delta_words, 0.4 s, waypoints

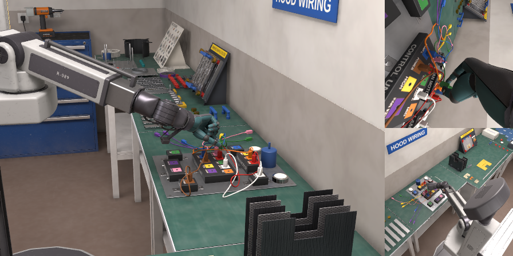R 89 576 1520, 79 59 -15, 19 0 98, 0, tips 17 37 121, 16 61 122, 7 32 72, -8 29 65, -17 31 57. Base. Camera 678, 0 33 95, 100 0 0

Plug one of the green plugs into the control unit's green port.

R left 1 down 22 near 1 tipaway 0t500508497i501492498m500500500r500500499l501500501 B500500500
